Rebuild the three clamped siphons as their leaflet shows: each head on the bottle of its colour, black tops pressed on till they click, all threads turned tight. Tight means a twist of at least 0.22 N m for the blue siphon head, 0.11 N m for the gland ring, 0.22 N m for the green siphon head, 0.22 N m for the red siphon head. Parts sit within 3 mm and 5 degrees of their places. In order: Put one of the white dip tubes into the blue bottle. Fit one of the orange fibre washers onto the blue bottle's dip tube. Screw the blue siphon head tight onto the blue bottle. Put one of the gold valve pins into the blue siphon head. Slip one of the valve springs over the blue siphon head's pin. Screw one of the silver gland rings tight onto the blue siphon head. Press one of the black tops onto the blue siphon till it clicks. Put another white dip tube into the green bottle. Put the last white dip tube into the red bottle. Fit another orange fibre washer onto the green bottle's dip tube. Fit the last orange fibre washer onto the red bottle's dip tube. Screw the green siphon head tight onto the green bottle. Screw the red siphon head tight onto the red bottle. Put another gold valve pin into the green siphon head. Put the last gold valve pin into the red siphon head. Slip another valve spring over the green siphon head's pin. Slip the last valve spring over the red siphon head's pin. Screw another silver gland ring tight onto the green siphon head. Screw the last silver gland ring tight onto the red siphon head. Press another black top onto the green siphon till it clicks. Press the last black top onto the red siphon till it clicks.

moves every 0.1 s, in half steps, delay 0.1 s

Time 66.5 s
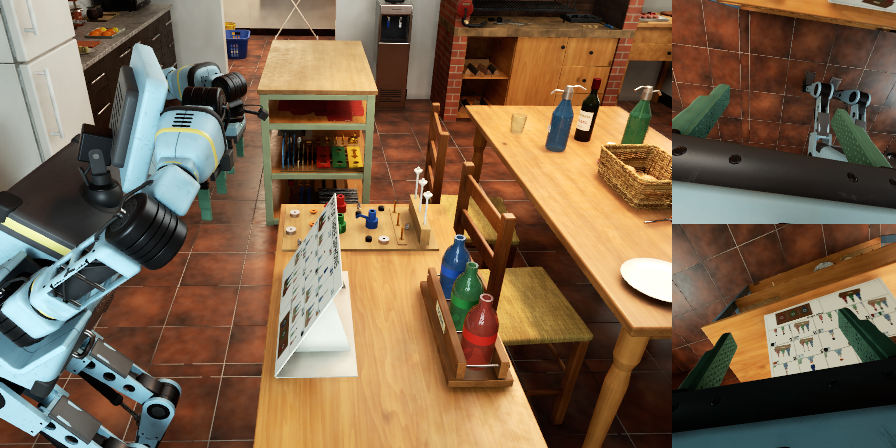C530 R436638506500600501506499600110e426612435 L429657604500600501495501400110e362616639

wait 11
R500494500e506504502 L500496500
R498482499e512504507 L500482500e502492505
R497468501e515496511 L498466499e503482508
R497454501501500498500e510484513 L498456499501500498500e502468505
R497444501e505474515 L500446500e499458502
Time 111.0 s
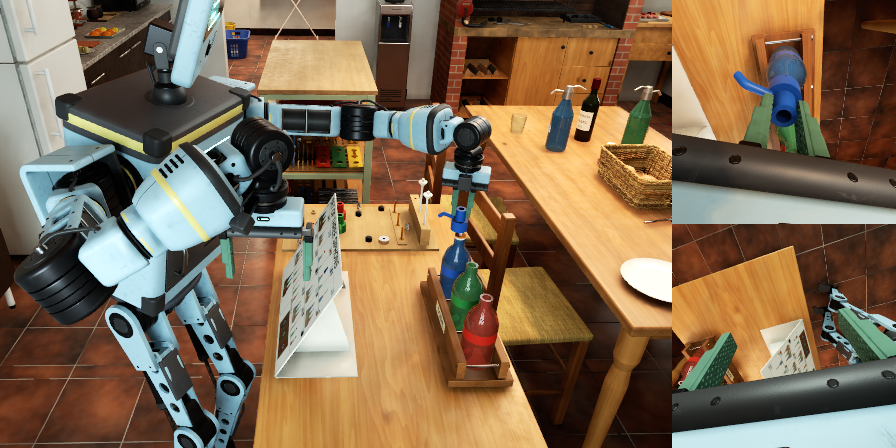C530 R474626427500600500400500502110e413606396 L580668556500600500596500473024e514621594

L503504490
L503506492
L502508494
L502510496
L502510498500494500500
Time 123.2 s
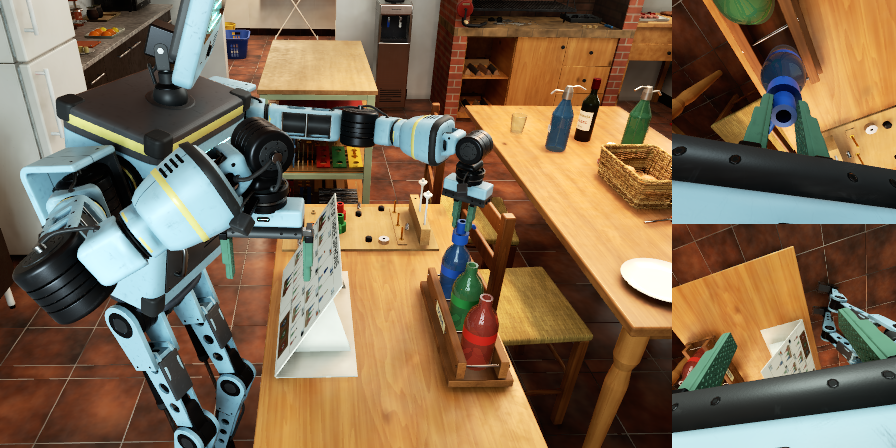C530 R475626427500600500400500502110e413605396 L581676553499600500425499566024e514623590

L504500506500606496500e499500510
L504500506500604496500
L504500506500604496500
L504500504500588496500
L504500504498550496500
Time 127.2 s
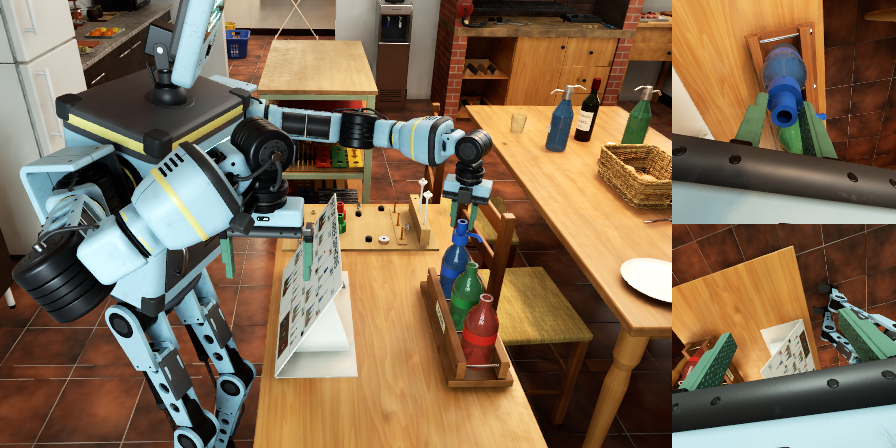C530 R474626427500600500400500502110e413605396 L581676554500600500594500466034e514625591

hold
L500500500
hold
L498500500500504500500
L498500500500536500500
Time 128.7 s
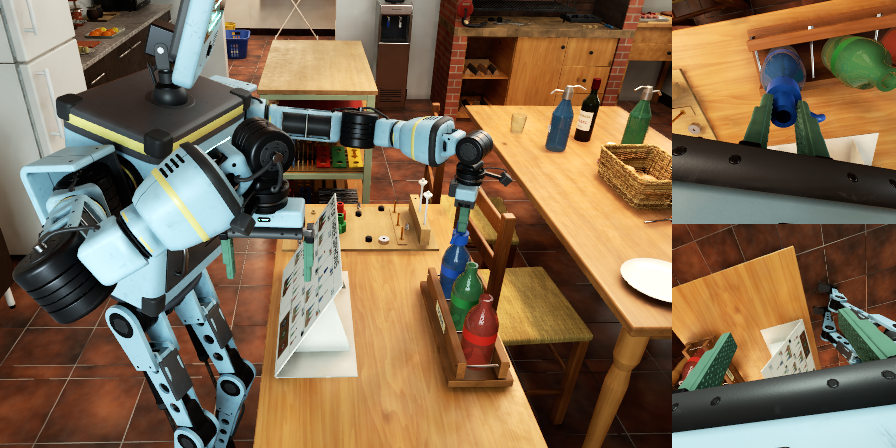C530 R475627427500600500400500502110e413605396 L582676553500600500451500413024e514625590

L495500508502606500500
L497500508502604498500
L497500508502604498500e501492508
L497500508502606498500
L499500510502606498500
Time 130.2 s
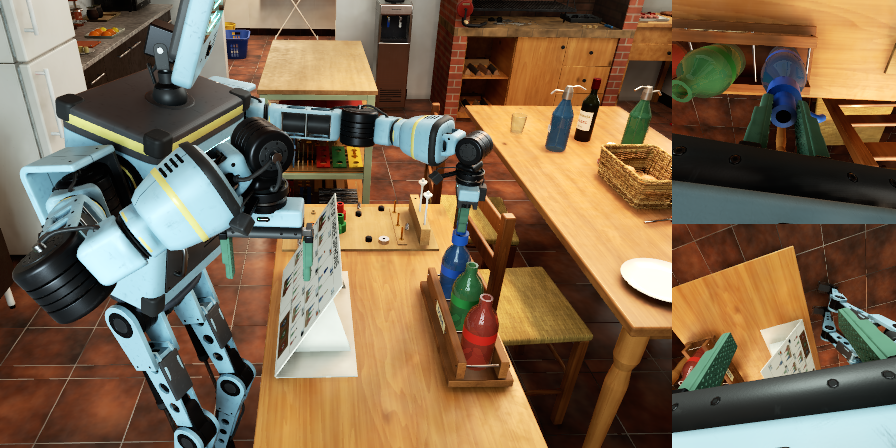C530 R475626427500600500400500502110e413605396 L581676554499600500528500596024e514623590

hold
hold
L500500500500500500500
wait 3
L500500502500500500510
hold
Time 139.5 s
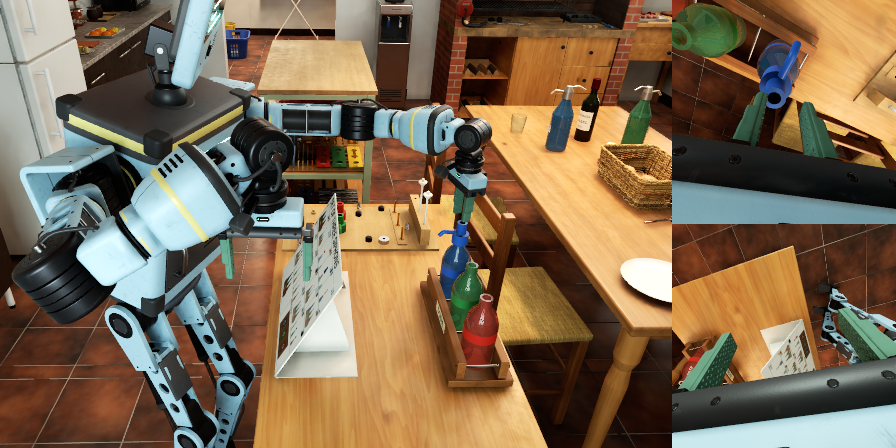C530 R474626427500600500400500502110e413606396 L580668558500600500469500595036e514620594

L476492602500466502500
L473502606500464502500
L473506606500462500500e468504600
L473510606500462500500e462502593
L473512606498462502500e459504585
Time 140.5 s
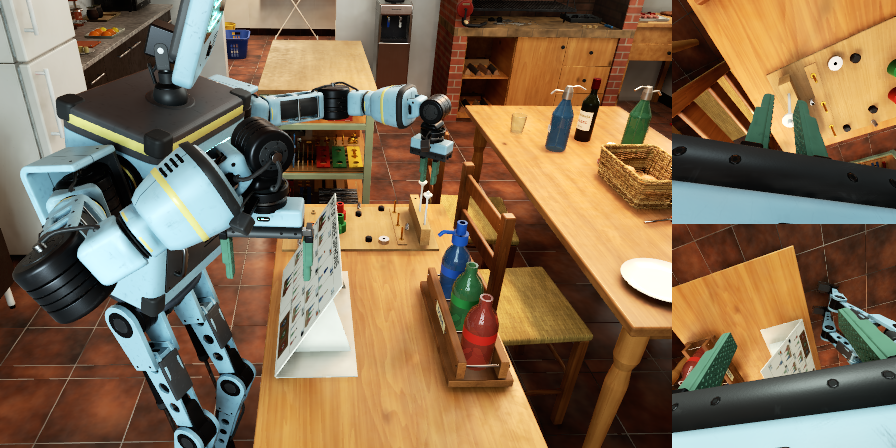C530 R475626427500600500400500502110e413606396 L566672614500600500415500553022e497624643

L476532602500462502500
L476536600500462500500
L476538600500462500500
L476542598500462500500
L476548594500464500500
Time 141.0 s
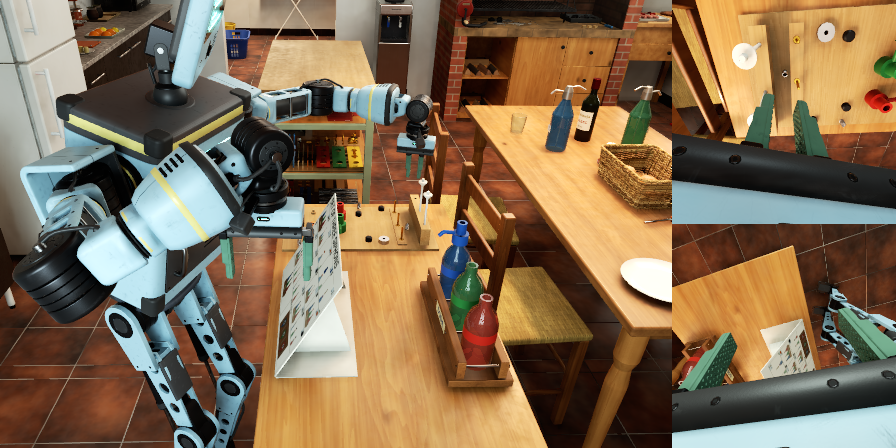C530 R474626427500600500400500502110e413606396 L558683645500600500401500516022e483625657

L476556592500462500500
L479562589500462500500
L481570581500462500500
L482578573500462500500
L486584555500464500500
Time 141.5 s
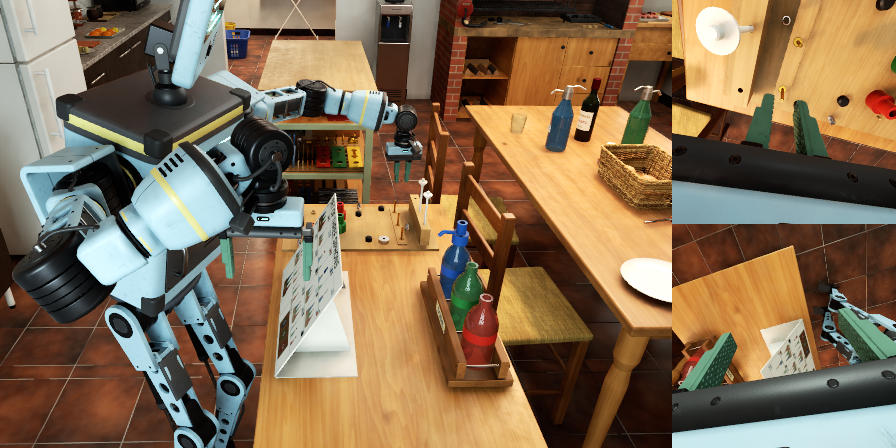C530 R474626427500600500400500502110e413606396 L553698666500600500401500484022e478627660

L491586539500468500500e517522485
L496568522500480500500
L499542510
L498522502
hold
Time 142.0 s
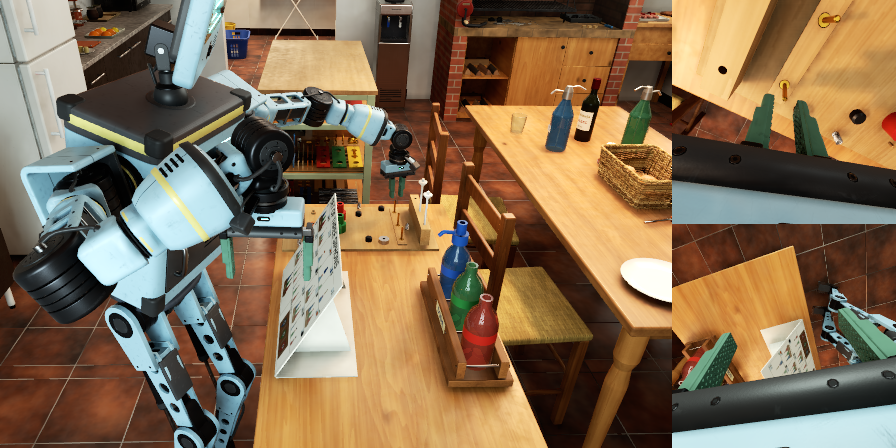C530 R475626427500600500400500502110e413606396 L551716674500600500406500465022e481633657

hold
hold
L500516500500500500495
L500532500
L500536500
L500526502
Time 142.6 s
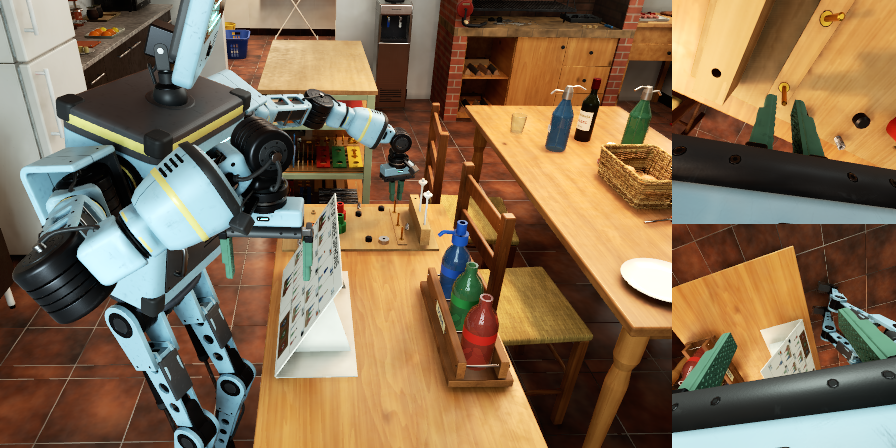C530 R474626427500600500400500502110e413606396 L551720674500600500406500466017e483635655

L500514500
hold
hold
L500500500500500500483
hold
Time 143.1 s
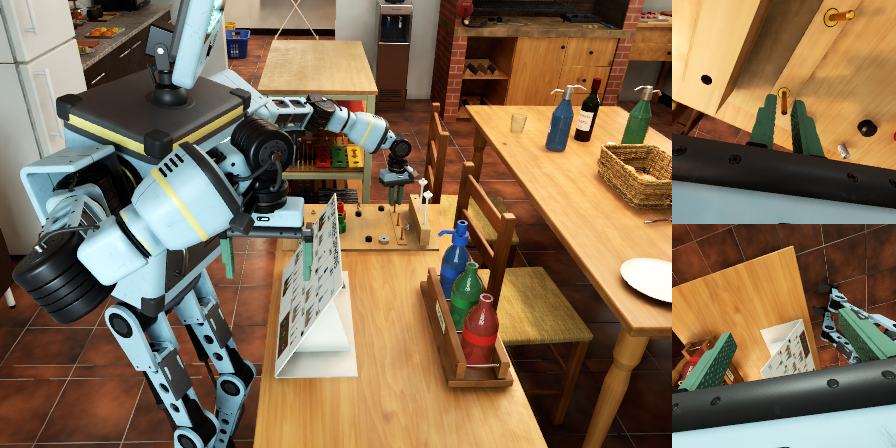C530 R474626427500600500400500502110e413606396 L551723674500600500406500466017e483636654

hold
hold
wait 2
L502470498
L502440494
L503418482
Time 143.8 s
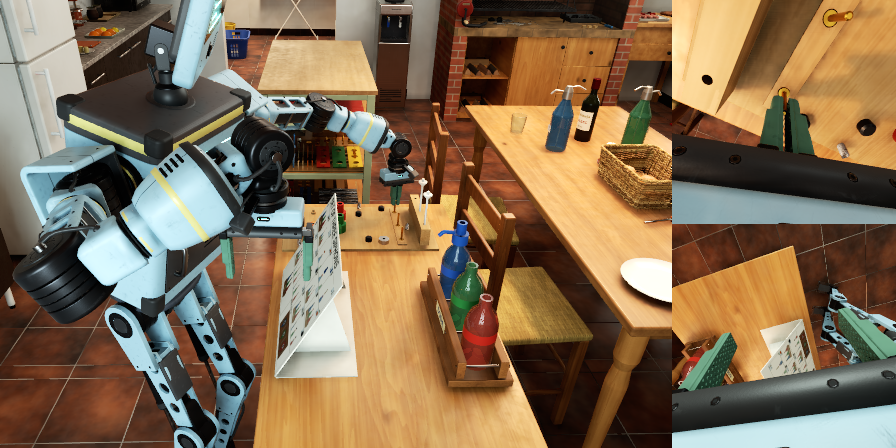C530 R475626427500600500400500502110e413606396 L551721673500600500406500466004e483635655

L507410466
L512410451
L515416439
L518424429
L520432425502498502500
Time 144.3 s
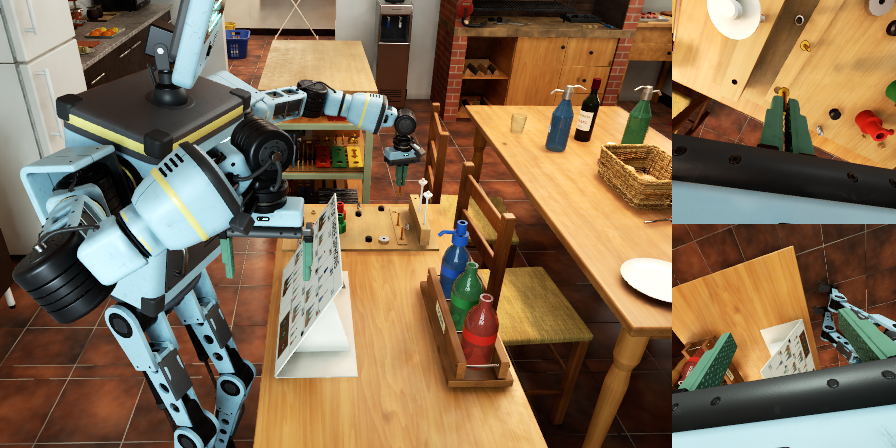C530 R474626427500600500400500502110e413606396 L553698663501600500406500465004e478626660

L521440417
L521444413500500500500
L521448411
L523450410e534490471
L524456408
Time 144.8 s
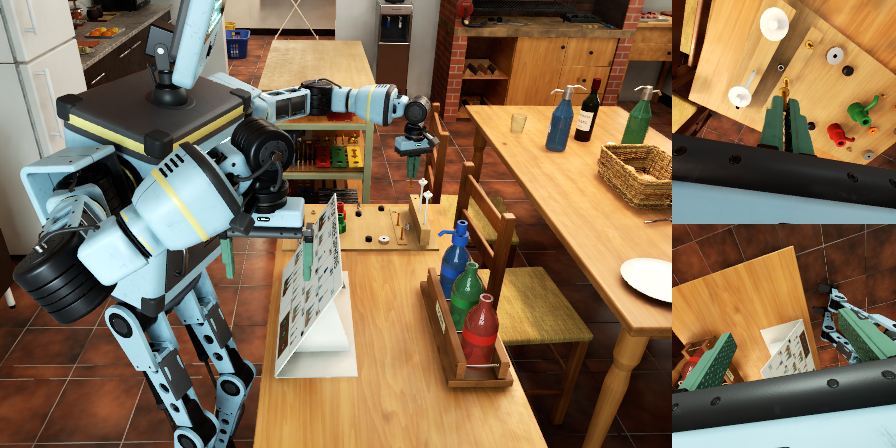C530 R474626427500600500400500502110e413606396 L560680638500600500406500465004e486624654

L524460408
L524462406
L524464404500498500500
L524466402
L524468402
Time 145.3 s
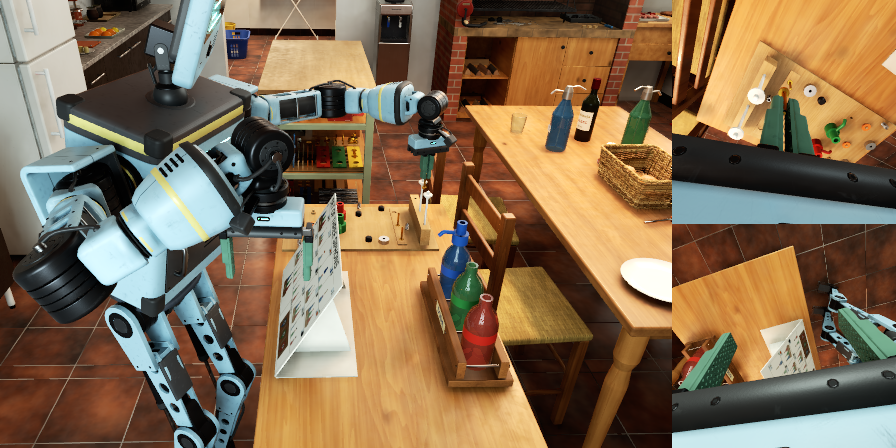C530 R474626427500600500400500502110e413606396 L566670615500600500407500464004e496623644

L526470402e544486433
L526474402e542484427
L524476400e538486423
L524480400e535486417
L526484398
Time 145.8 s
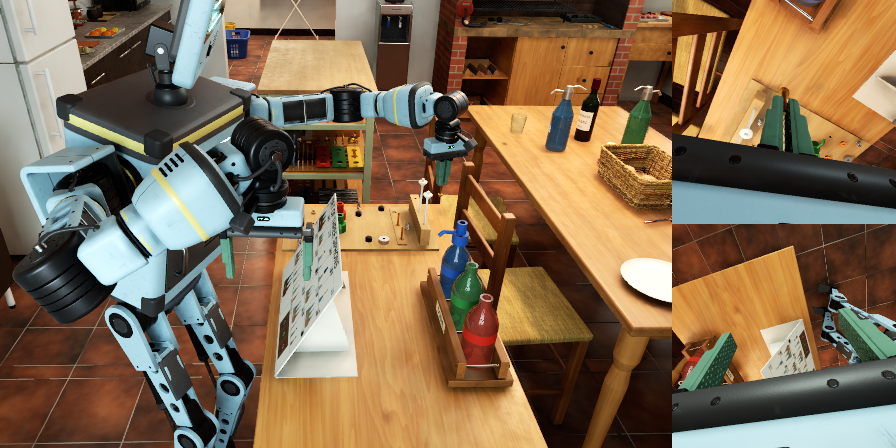C530 R474626427500600500400500502110e413606396 L573662588500600500407500464004e507620625

L526486400
L524492400
L524496406
L518506427500498498500
L512514453
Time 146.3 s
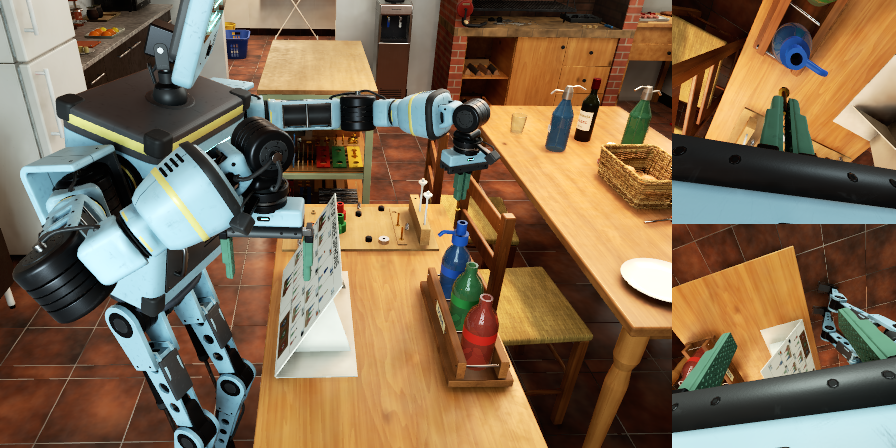C530 R475626427500600500400500502110e413605396 L580660561499600500407499464004e514617597

L508512479
hold
hold
hold
hold
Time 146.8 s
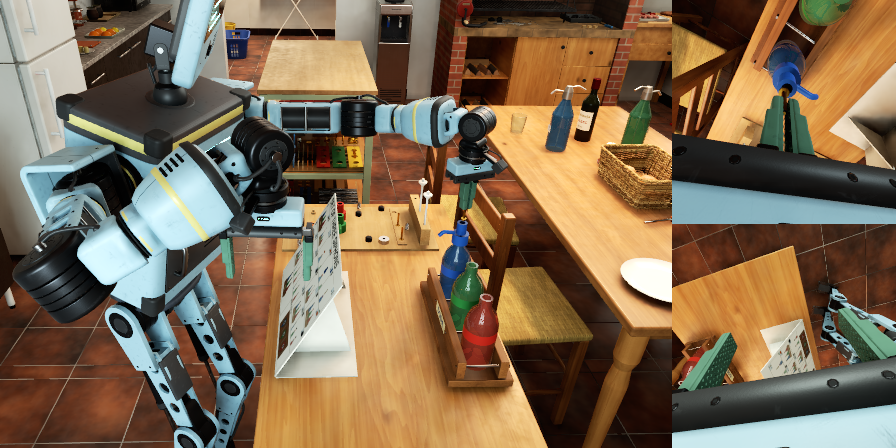C530 R474626427500600500400500502110e413605396 L582661554500600500407500463004e514617589

L498504500
L496508498
L498510498
L500510498
L500510500
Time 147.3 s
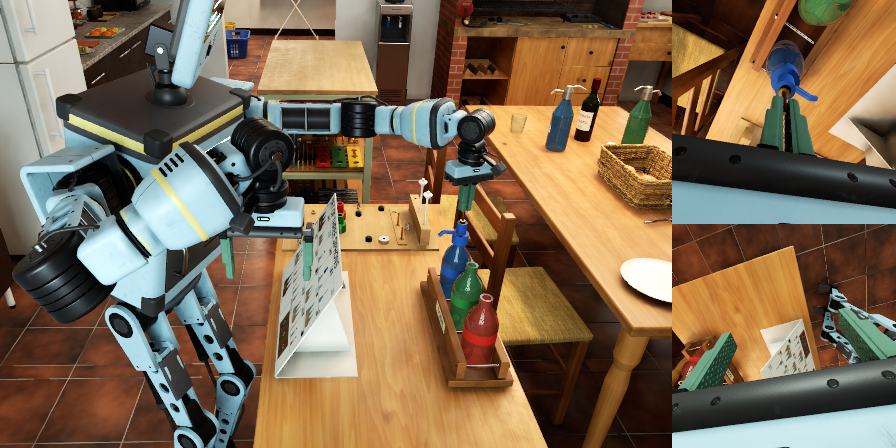C530 R474626427500600500400500502110e413605396 L581663554500600500407500463004e514618590

L500514500
L500518500
L502502500
hold
hold
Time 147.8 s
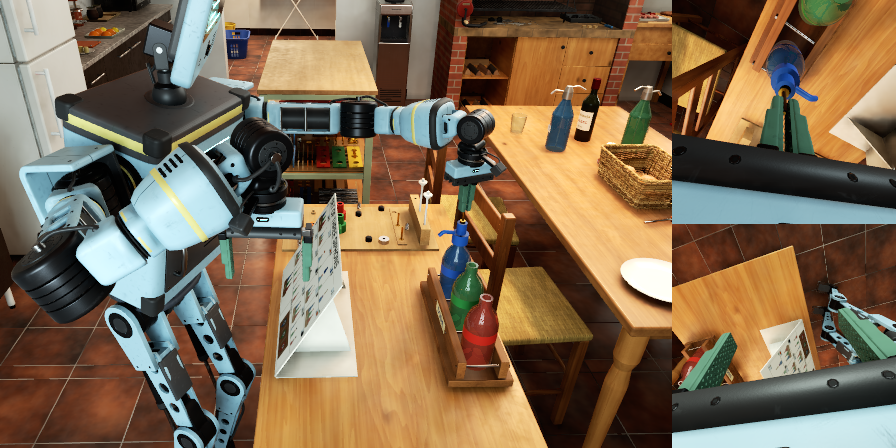C530 R474627427500600500400500502110e413606396 L581663554500600500407500463004e514618590

L500502500
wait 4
L500504500
L500506500
hold
hold
hold
L500506498
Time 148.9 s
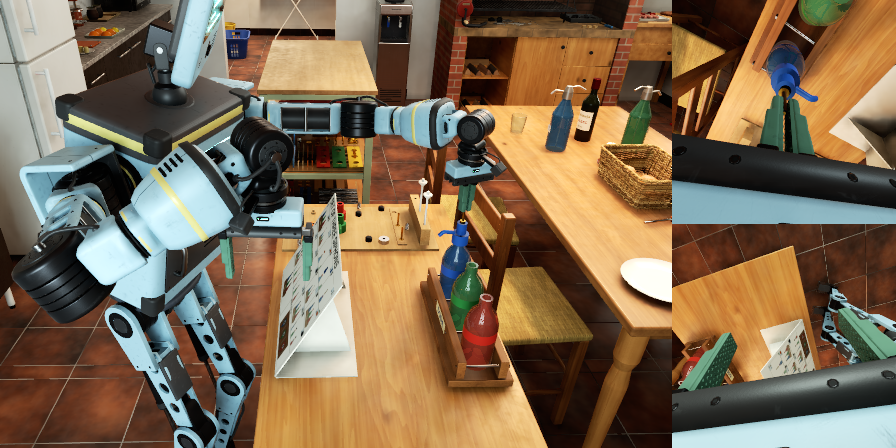C530 R474626427500600500400500502110e413606396 L581663554501600500407501463004e514618590

L498506500
hold
L500504502
L502506502
L502506502500500502500
L502504502
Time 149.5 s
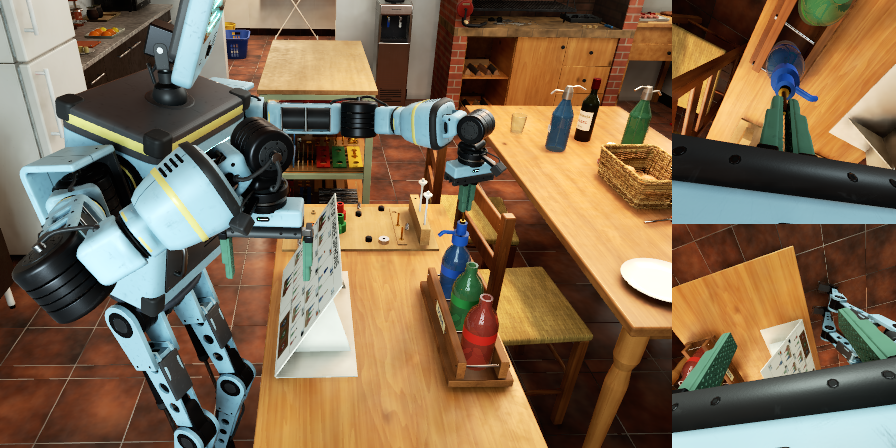C530 R474626427500600500400500502110e413606396 L581663554500600500407500463005e514618590

L504504500
L504506500
L502506498
hold
L500506496
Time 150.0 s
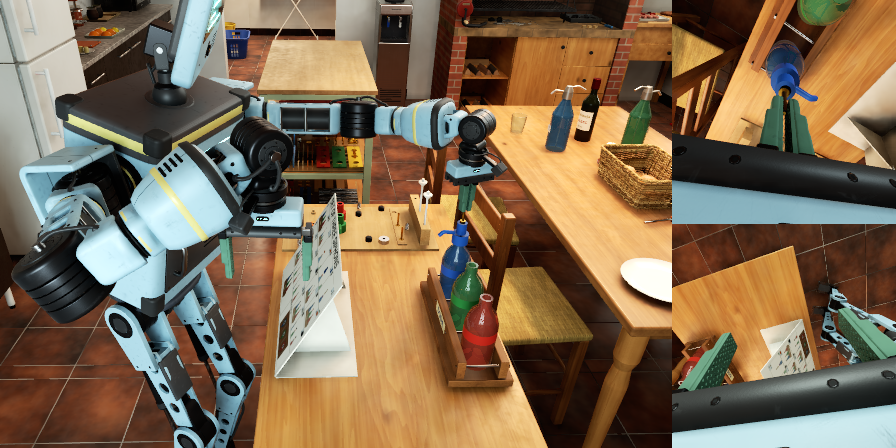C530 R474626427500600500400500502110e413605396 L581663554500600500407500463005e514617589

hold
L498504498
L500500502
L500502502
L500506500
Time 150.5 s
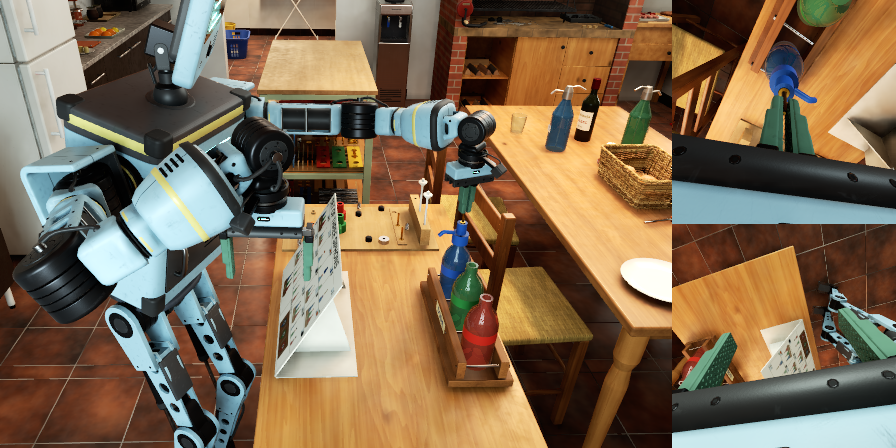C530 R475626427500600500400500502110e413605396 L581664553500600500407500463005e514618590

L500506500
L500506500
L500506500
L500506500
L500506500
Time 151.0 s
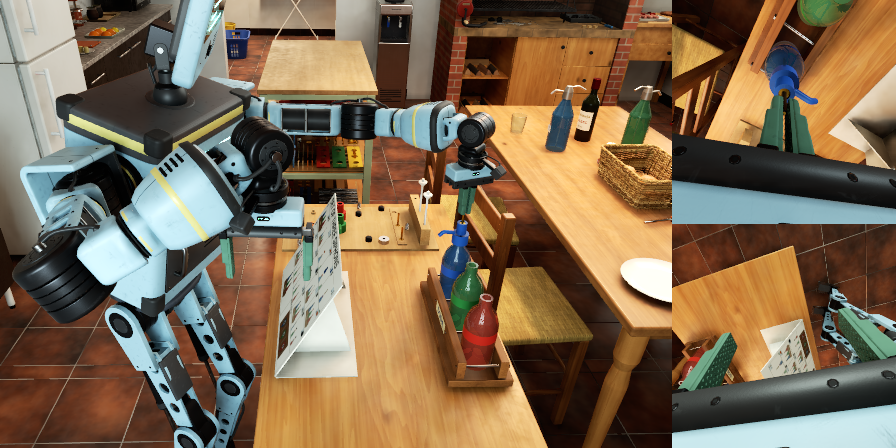C530 R474626427500600500400500502110e413605396 L581665554500600500407500463005e514619590

L500506500
L500506500
L500506500
L500506500
L500506500
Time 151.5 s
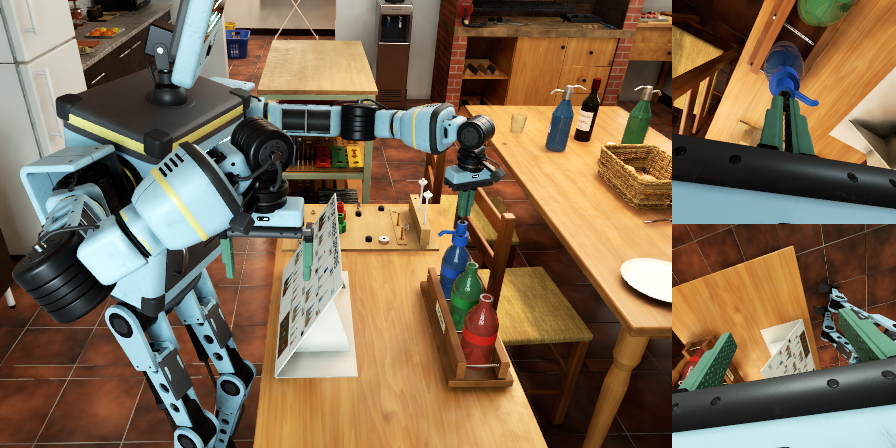C530 R474626427500600500400500502110e413605396 L581667554500600500407500463005e514620590

L500506500
L500506500
L500506500500500502500
L500506500
L500506500
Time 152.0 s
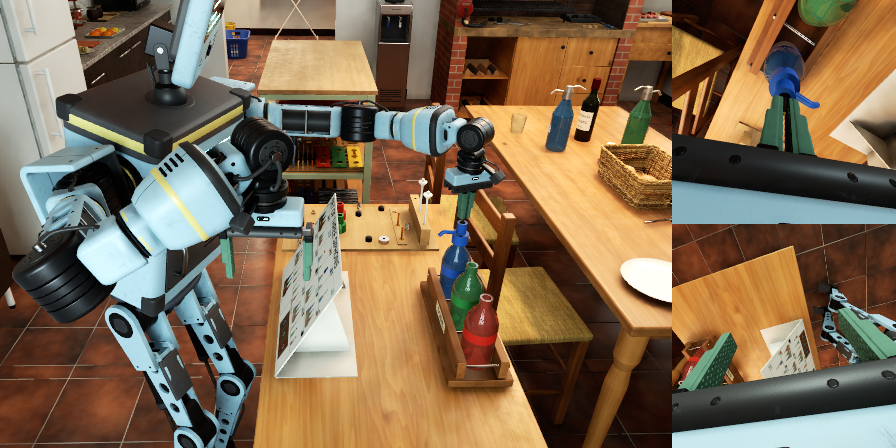C530 R474626427500600500400500502110e413605396 L581668554499600500407499463005e514620590

L500508500
L500508500
L500506500
L500506500
L500506500
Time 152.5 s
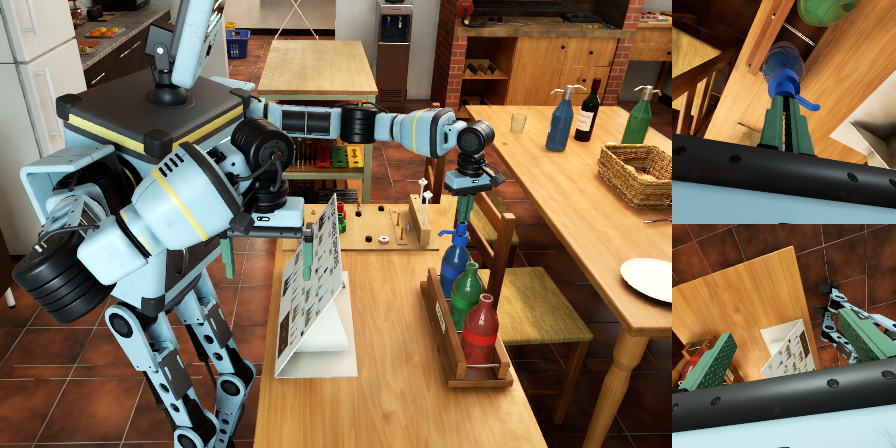C530 R474626427500600500400500502110e413605396 L581670553499600500407499463005e514621589

L500506500
L500504500
L500506500
L500508500
L500510500
hold
L500508500
hold
L500506502
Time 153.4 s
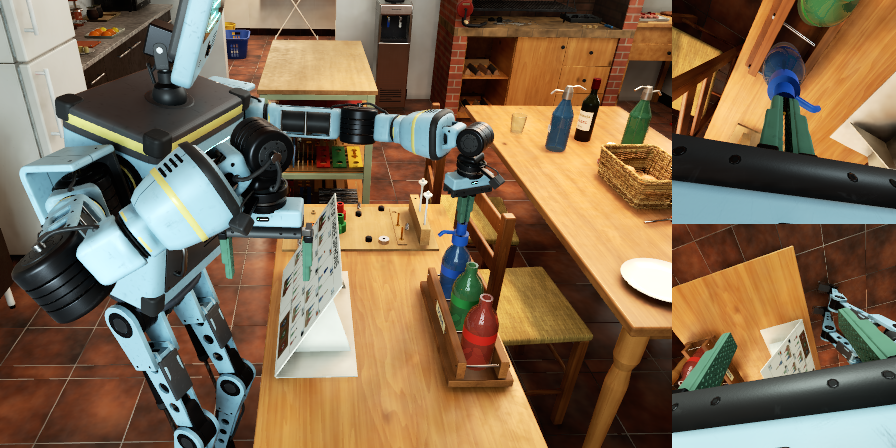C530 R474627427500600500400500502110e413606396 L581671553499600500407499463005e514622589

hold
R502500500 L502500500
hold
hold
hold
